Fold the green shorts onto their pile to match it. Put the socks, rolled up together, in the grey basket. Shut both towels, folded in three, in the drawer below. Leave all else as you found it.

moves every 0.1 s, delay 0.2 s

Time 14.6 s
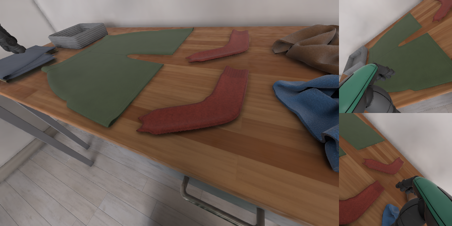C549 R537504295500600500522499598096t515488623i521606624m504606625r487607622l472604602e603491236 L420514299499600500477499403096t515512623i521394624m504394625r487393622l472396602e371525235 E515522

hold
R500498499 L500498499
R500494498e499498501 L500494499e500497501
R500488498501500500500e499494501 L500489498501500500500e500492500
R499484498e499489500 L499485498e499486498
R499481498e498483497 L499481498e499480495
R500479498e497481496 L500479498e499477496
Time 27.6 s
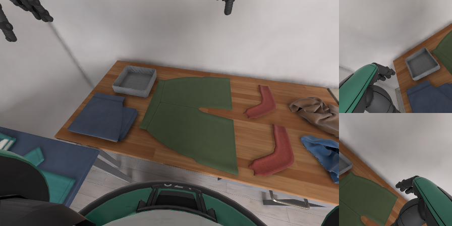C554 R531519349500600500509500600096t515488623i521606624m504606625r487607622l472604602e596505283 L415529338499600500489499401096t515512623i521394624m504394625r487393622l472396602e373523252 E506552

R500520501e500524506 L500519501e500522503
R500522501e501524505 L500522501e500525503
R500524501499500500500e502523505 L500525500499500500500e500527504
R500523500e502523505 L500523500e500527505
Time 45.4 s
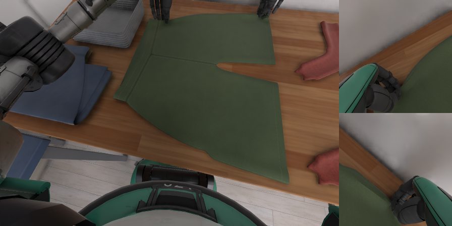C568 R585577386499600499512502599000t517551619i520561625m504554623r488554622l472556609e599531279 L495579380501600496504496400000t517453620i521440625m504443625r488446622l472445609e433543301 E506552

Rt501517491i498479492m500496499r500498500l500498500
Rt501518490m500496498
Rr500498500 Lr500501500l500501500
Ri500478491m501496498l500499500
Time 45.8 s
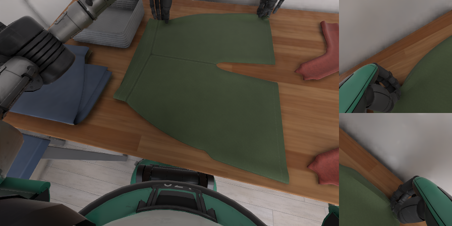C568 R586577386499600499512502599000t518551619i521560626m504552623r488553622l472555609e599531279 L495579381501600496504496400000t517453620i521440625m504443625r488446622l472445609e433543301 E506552

hold
R501504500 L500503499
R500500499t501517490i495482492m500496499r500499500 L499500499500500501500
R499494498500499499500l500499500 L499496498501500501500
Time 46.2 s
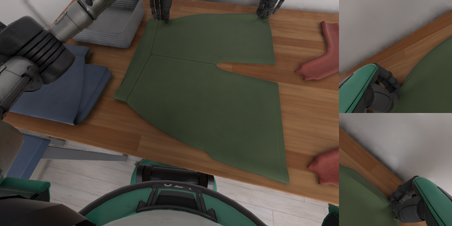C568 R586577386499600498512502599000t518552619i525557626m505551622r488551622l472553609e599531279 L495579380501600496504496400000t517453620i521440625m504443625r488447622l472446609e433543301 E506552

R499486497 L499490497502500501500
R499480496t503517490i497482492 L499484496502500500500
R498475494 L498481495502501500500
R498474493500500499500 L498482494
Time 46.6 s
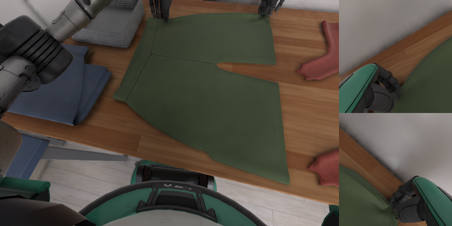C568 R585573384500600498511502599000t516552619i522556625m504551623r488550622l472552609e601528277 L494576379500600498504498400000t517453620i521440625m504443625r488447622l472446609e431542301 E506552

R498474492 L498482493
R498476491500500500500 L499484493
R497479491 L499486493500501500500
R498483492 L498489494
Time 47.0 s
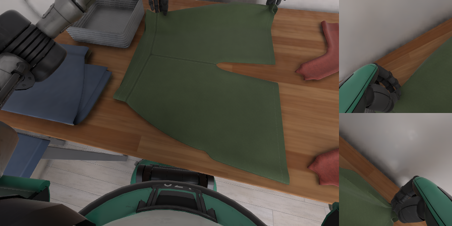C568 R585562381501600499511501599000t516552619i517558626m504550623r488550622l472552609e603524275 L494568377500600499503499400000t517453620i521440625m504443625r488447622l472446609e429540301 E506552

R498487494 L498492496
R499492496 L499495497
hold
R500499499
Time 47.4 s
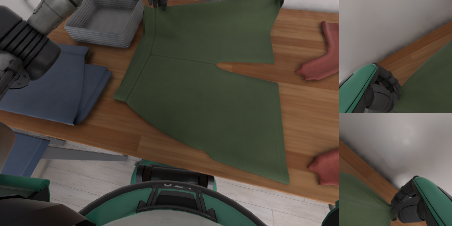C568 R584556378501600499511501599000t516552619i517558626m504550623r488550622l472552609e605523274 L493564375500600500502500400000t517453620i521440625m504443625r488447622l472446609e428539301 E506552

hold
hold
E499499
E494485
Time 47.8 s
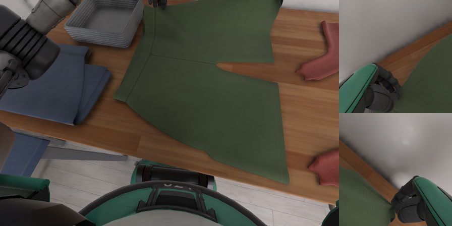C568 R584555378501600499511501599000t516552619i517558626m504550623r488550622l472552609e605522274 L493564374500600499502499400000t517453620i521440625m504443625r488447622l472446609e428539301 E506552

E486461
E479440
E478437
E484455
hold
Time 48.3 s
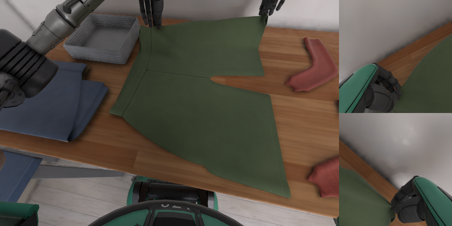C561 R577557379501600499507501600000t516552619i517558626m504550623r488550622l472552609e603524276 L487565372500600499507499400000t517453620i521440625m504443625r488447622l472446609e425541295 E503544

hold
hold
hold
hold
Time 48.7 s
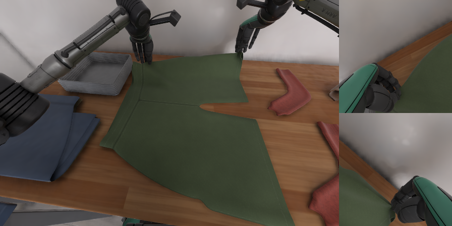C552 R569560380501600499501501600000t516552619i517558626m504550623r488550622l472552609e600527279 L479568368500600499512499401000t517453620i521440625m504443625r488447622l472446609e421544289 E500535

hold
R500496497 L500497499
R499493495501501500500 L500495497501501500500
R499488492502501500500 L500493495
R498485488502500500500 L499492494501501500500
R498481485502500500500 L499489493502502500500
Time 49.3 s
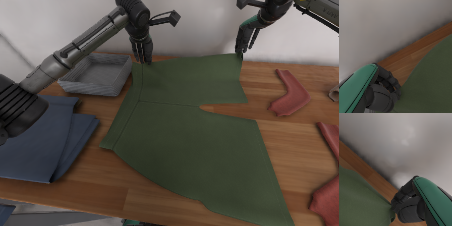C552 R569558379501600499502501600000t516552619i517558626m504550623r488550622l472552609e601527278 L479567368500600500512500401000t517453620i521440625m504443625r488447622l472446609e421543288 E500535

R498480484502501501500 L498488492502502500500
R497479483502501501500 L498488492502502500500
R497479483503500500500 L499488492502502500500
R497480482503500500500 L499489491501502501500
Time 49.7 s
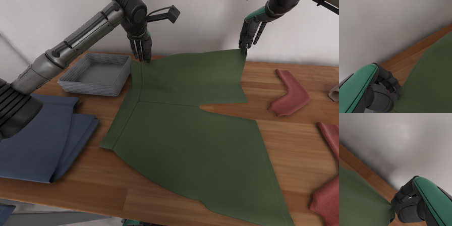C552 R568550373500600503503497600000t516552619i517558626m504550623r488550622l472552609e606524273 L479563365500600503509503400000t517453620i521440625m504443625r488447622l472446609e418543288 E500535

R497480482502501500500 L499489490501502501500e492495498
R497481482502501501500 L499489490502502500500
R498482481502501500500 L498489491502502500500
R498481480504501500500 L499490490503502500500
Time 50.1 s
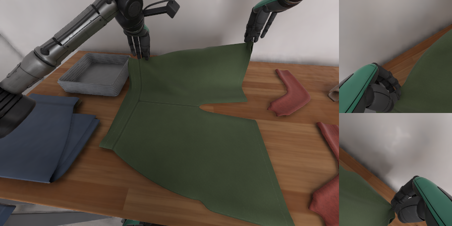C552 R567542366501600507503493600000t516552619i517558626m504550623r488550622l472552609e610523270 L478558361499600505506505400000t517453620i521440625m504443625r488447622l472446609e416541287 E500535

R497481480505501500500 L499490489504503500500
R497483479505501500500 L498491488504503500500
R497483479505501500500 L498491488504503500500
R497483479505501500500 L498491488504503500500
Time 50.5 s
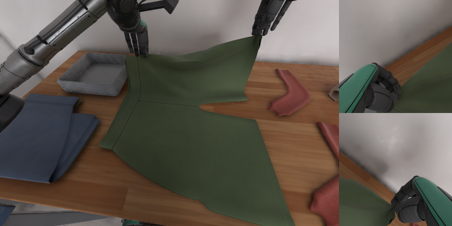C552 R566534357501599514505486599000t516552619i517558626m504550623r488550622l472552609e615521263 L478553357499599511502511401000t517453620i521440625m504443625r488447622l472446609e411541285 E500535

R497484479505501500500 L499491488504503500500
R497486480504501499500 L499493489504502500500
R498488482504500499500 L499494491503502500500
R498491487503500500500 L499496493502502500500
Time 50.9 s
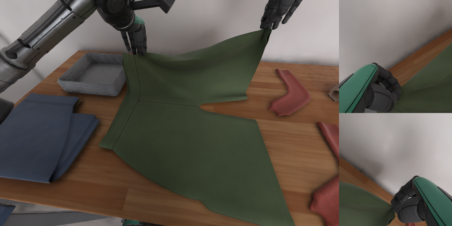C552 R565527348501598522507478597000t516552619i517558626m504550623r488550622l472552609e618521258 L477550352500599517498517401000t517452620i521440625m504443625r488447622l472446609e407541282 E500535

R499494491 L500497495502501500500
R499496495 L500498497
R499498498500500500500
hold
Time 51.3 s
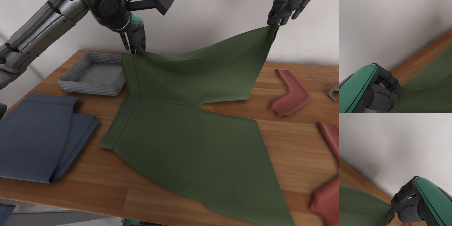C552 R564524344502597526507474596000t516552619i517558626m504550623r488550622l472552609e619521255 L477549349500598520496520402000t517452620i521440625m504443625r488447622l472446609e406541282 E500535

hold
hold
B496501500
B485502500
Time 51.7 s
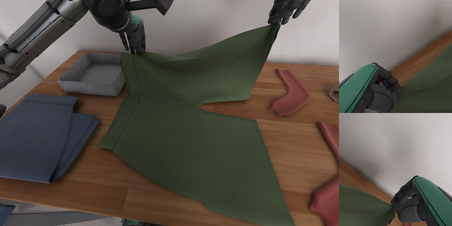C552 R564523343502597526507474596000t516552619i517558626m504550623r488550622l472552609e619520255 L477548349500598520496520402000t517452620i521440625m504443625r488447622l472446609e405541281 E500535

L499498498 B471504500
B457506500
B448507500
B443507500
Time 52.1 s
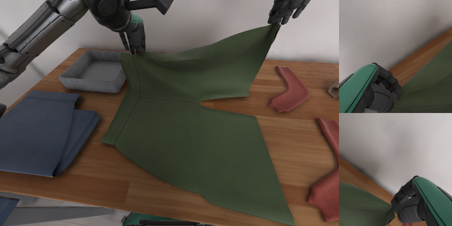C553 R564524343502597525507475597000t516552619i517558626m504550623r488550622l472552609e619520254 L477549349500598520496520402000t517452620i521440625m504443625r488447622l472446609e405541280 E500536

B445507500
B451507500
B461505500
B475503500
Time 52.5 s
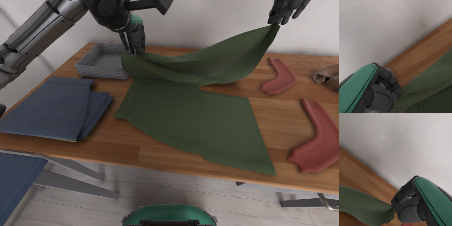C552 R564523343502597526507474596000t516552619i517558626m504550623r488550622l472552609e619521256 L477548349500598521496521402000t517452620i521440625m504443625r488447622l472446609e405541282 E500535

hold
hold
hold
hold
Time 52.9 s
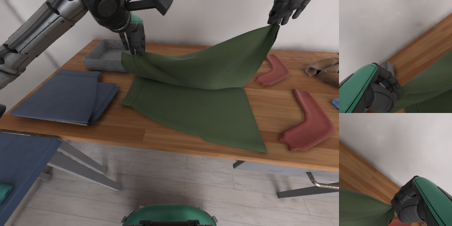C552 R564523343502597526507474596000t516552619i517558626m504550623r488550622l472552609e619521256 L477548349500598521496521402000t517452620i521440625m504443625r488447622l472446609e405542282 E500535

hold
R500499498 L500499498
hold
hold
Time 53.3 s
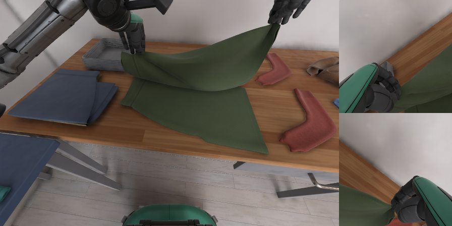C552 R564523343502597526507474596000t516552619i517558626m504550623r488550622l472552609e619520256 L477548349500598521496521402000t517452620i521440625m504443625r488447622l472446609e405541282 E500535

hold
hold
hold
hold
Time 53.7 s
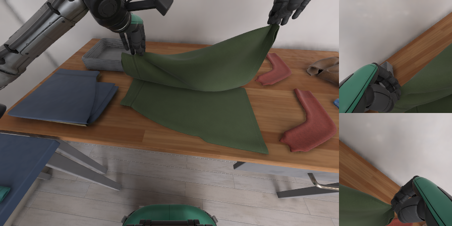C552 R564524343502597526507474596000t516552619i517558626m504550623r488550622l472552609e619520255 L477549349500598520496520402000t517452620i521440625m504443625r488447622l472446609e405541281 E500535

hold
hold
hold
hold
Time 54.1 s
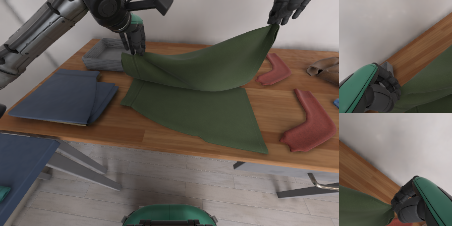C552 R564524343502597526507474596000t516552619i517558626m504550623r488550622l472552609e619520255 L477549349500598520496520402000t517452620i521440625m504443625r488447622l472446609e405541281 E500535

hold
hold
hold
hold
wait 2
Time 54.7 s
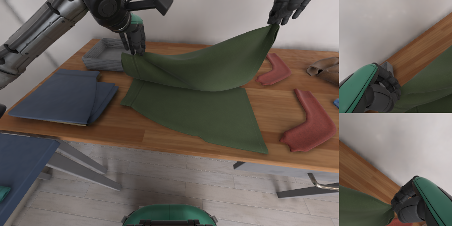C552 R564524343502597526507474596000t516552619i517558626m504550623r488550622l472552609e619520255 L477549349500598520496520402000t517452620i521440625m504443625r488447622l472446609e405541281 E500535

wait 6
R500499500 L500499500
R500499501 L499499501 B499500500
R499499503 L499499503 B497500499
R499499504 L499499504 B495501499
R499499505 L500499504 B494501498
R499499507 L499499505 B493501498
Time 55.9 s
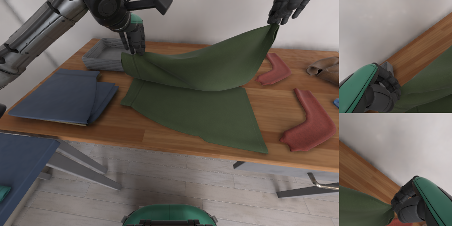C552 R564524344502597526507474596000t516552619i517558626m504550623r488550622l472552609e619520256 L477549350500598520496520402000t517452620i521440625m504443625r488447622l472446609e405541281 E500535

R500500509500499500500 L499500508500499500500 B492501498
R499500510 L499500509 B491502498
R499499511 L499499509 B490502497
R498499512 L498499510 B488502497
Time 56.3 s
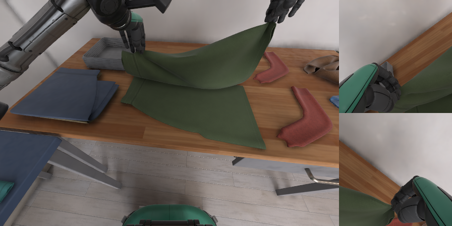C552 R564524348501597525506475597000t516552619i517558626m504550623r488550622l472552609e617520258 L476549353500598520497520402000t517452620i521440625m504443625r488447622l472446609e407541282 E500535

R498499513 L498499511500499500500 B487502497
R499500514501499500500 L498499512 B487502496
R499500516 L498499513501499500500 B486502496
R499500517500499500500 L498500514 B485503496
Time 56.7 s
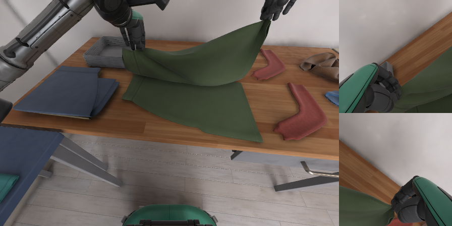C552 R563524353501597525506475597000t516552619i517558626m504550623r488550622l472552609e616520262 L476549357500598520498520402000t517452620i521440625m504443625r488447622l472446609e408541283 E500535

R498499516 L497499514 B484503496
R497499516 L497498514500499500500 B484503496
R497500517501499500500 L498499515 B484502496
R498500518 L498499516501499500500 B483503495
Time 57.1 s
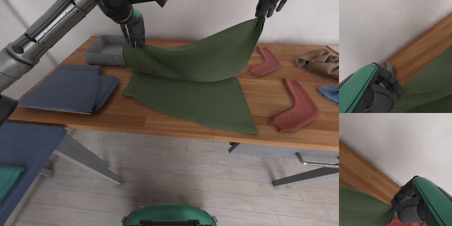C552 R562524360501597525505475597000t516552619i517558626m504550623r488550622l472552609e612520266 L475549364500598520499520402000t517452620i521440625m504443625r488447622l472446609e410540284 E500535

R499500519500499500500 L497500516 B483503495
R497498518 L497499514500499500500 B483503495
R497498518501499500500 L496499515500499500500 B483502496
R498500518 L498500515 B483503496
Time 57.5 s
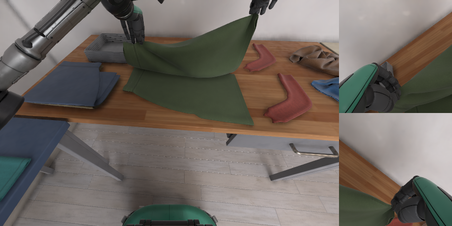C552 R561524368500597525503475597000t516552619i517558626m504550623r488550622l472552609e608519271 L474549370500598520500520402000t517452620i521440625m504443625r488447622l472446609e413540286 E500535

R498500517 L498499515501499500500 B484503496
R497499517500499500500 L497499514 B484503495
R497499516 L497499514e506494503 B485502496
R498499515 L497499513500499500500e506493503 B486502496
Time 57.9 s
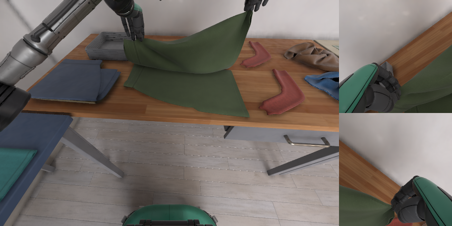C552 R560524376500597525502475597000t516552619i517558626m504550623r488550622l472552609e603519275 L473548377499598520501520402000t517452620i521440625m504443625r488447622l472446609e417538288 E500535

R498499515501499499500 L497499513 B486502496
R499500514 L498500512501499500500 B486502496
R498499512 L498499510501499500500 B488502497
R498499511 L498499509 B489502497
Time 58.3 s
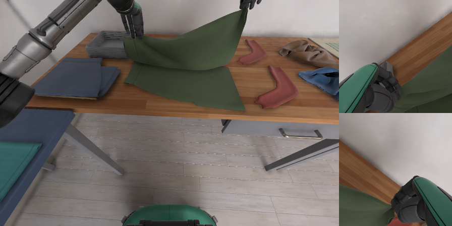C552 R559524383500597525501475597000t516552619i517558626m504550623r488550622l472552609e598518279 L471549383499598520502520402000t517452620i521440625m504443625r488447622l472446609e420536289 E500535

R498500511 L498500510 B490502497
R499500510 L498499508500499500500 B491502498
R499499508501499500500 L499498506 B493501498
R499499506 L499499505 B494501498
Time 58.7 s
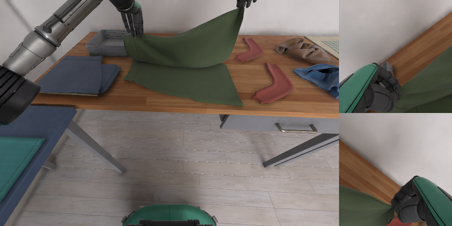C552 R558524388500597525500475597000t516552619i517558626m504550623r488550622l472552609e594517282 L471549388499598520503520402000t517452620i521440625m504443625r488447622l472446609e423535290 E500535

R499499505 L499500505 B495501499
R499500504 L499500503 B496501499
R499499502 L499499501
L500499501
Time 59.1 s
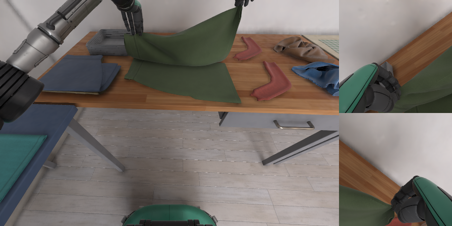C552 R557524391500597526500474597000t516552619i517558626m504550623r488550622l472552609e591517284 L470549390499598520504520402000t517452620i521440625m504443625r488447622l472446609e425534291 E500535

hold
L500500500
hold
hold
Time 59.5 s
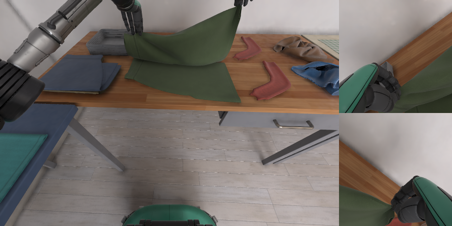C552 R557524392500597526500474597000t516552619i517558626m504550623r488550622l472552609e590517284 L470549391499598520504520402000t517452620i521440625m504443625r488447622l472446609e425534291 E500535

hold
hold
hold
hold
hold
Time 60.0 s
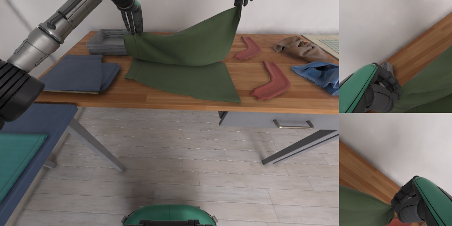C552 R557524392500597526500474597000t516552619i517558626m504550623r488550622l472552609e590517284 L470549391499598520504520402000t517452620i521440625m504443625r488447622l472446609e425534291 E500535

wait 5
Re498506502
Re495513505
R499500500e493516506
R499500500e492517506
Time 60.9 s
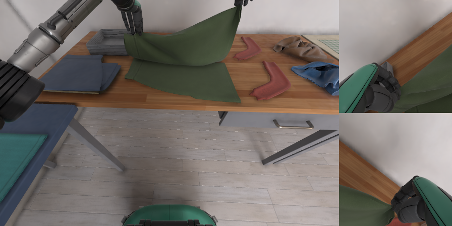C552 R557524392500597526500474597000t516552619i517558626m504550623r488550622l472552609e590518284 L470549391499598520504520402000t517452620i521440625m504443625r488447622l472446609e425534291 E500535

Re491517506
Re490515506
Re489515506
R500501497 L500499499
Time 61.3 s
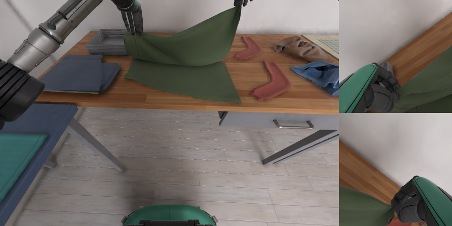C552 R557524392500597526500474597000t516552619i517558626m504550623r488550622l472552609e586526287 L470549391499598520504520402000t517452620i521440625m504443625r488447622l472446609e425534291 E500535

R499503494 L500501497501501500500
R500504490501499500500 L500501495502501500500
R499506486502499500500 L499503493503501500500
R499508483503499501500 L499504491504502500500
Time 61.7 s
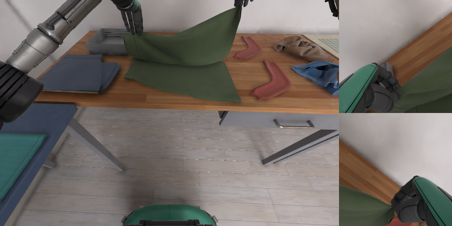C552 R557525390500596527499473596000t516552619i517558626m504550623r488550622l472552609e587530287 L470549390499598522503522402000t517452620i521440625m504443625r488447622l472446609e423535290 E500535

R499510481503499501500 L499505490505503500500
R499511479503498501500 L499506490505503500500
R499511478503498501500 L499506489505502500500
R499512478503498502500 L499506489505502499500
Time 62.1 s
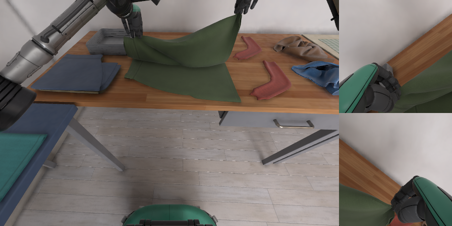C552 R557528383499595531498469595000t516552619i517558626m504550623r488550622l472552609e593536283 L470551387500596528500528404000t517452620i521440625m504443625r488447622l472446609e419538288 E500535

R499513479503498502500 L499506489504503500500
R499513480503499501500 L499507490504503500500
R499513480503499501500 L499507490505503500500
R499513480503498501500e514513481 L499507490505502499500
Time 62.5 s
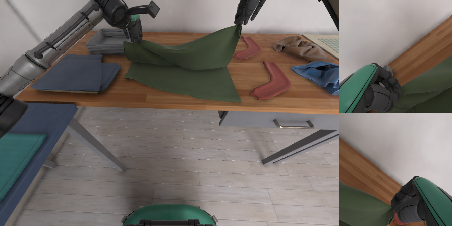C552 R557535373496593537497463593000t516552619i517558626m504550623r488550622l472552609e603543274 L469554382501594535496535406000t517452620i521440625m504443624r488447622l472446609e411544284 E500535

R500514480503498501500 L499507490505502499500
R500514481503498501500 L499507490505503500500
R500515481503499501500 L499508490504503500500
R499514482503499501500 L500508491504503500500
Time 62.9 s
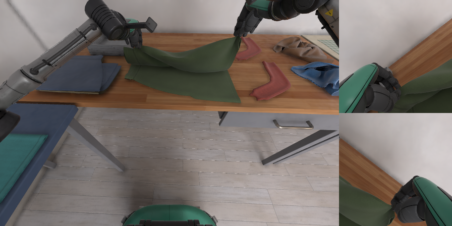C552 R556540366494591541495459591000t516552619i517558626m504550623r488550622l472552609e608548268 L469557379503591541494541409000t517452620i521440625m504443624r488447622l472446609e407547281 E500535

R499514482503498501500 L499508491505503500500
R499515482504498502500 L499508490505503499500
R500516482504498502500 L499508490505503499500
R500516482503498501500 L499509491505503499500
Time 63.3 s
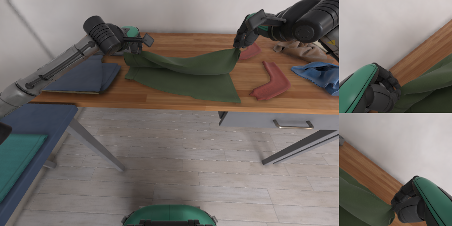C552 R556547358491588546494453588000t516552619i517558626m504550623r488550622l472552609e616550256 L469561374506587548490549413000t518452620i521440625m504443624r488447622l472446609e401552275 E500535

R499516483503499501500 L499509492505503499500
R499517483504499501500 L499509492505503499500
R499517483504498501500 L499510491505503499500
R500517483504498501500 L499510491505503499500e491504489
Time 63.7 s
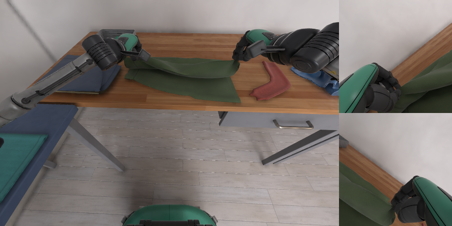C552 R556555351489585551493448585000t516552619i517558626m504550623r488550622l472552609e621549246 L469565371509583554487555418000t518452620i521440625m504443624r488447622l472446609e397555270 E500535

R500518483504498501500 L499510491505503499500
R499518484503498501500 L500510492505503499500
R498517486503498502500e504497484 L499510493504503500500
R496515487503498502500e499516484 L500509493504503500500
